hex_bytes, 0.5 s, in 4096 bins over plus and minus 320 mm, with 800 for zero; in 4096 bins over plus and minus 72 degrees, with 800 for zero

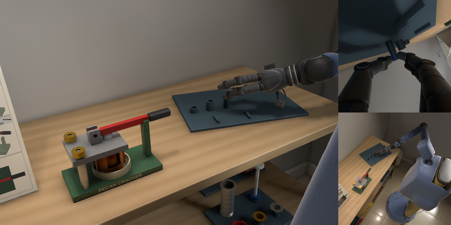R 175 416 930, -90 35 27, -42 -46 -79, 20, tips 0 -16 177, 15 14 177, -15 39 179. Camera 481, -2 46 89, 100 4 0

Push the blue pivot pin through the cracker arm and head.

7FE7FF7FE800800800F0080083A7E08008008008008267FC
